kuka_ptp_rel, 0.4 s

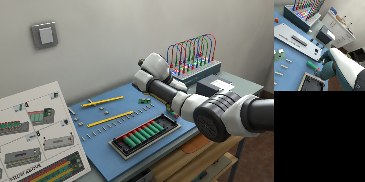R joints 47 17 41 -25 -91 92, 533 -502 72, -2 2 -100, -25 -97 -1, 15, tips 15 26 124, 15 68 125, 7 44 74, -10 40 66, -22 39 59. Torso joints 430. Base. Camera 124 170 595, 57 -64 -51, -75 -66 -1

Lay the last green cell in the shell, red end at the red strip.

PTP_REL {A1 -0.25, A2 0.27, A3 0.13, A4 0.27, A5 0.00, A6 1.33}
GRIP(15.1)
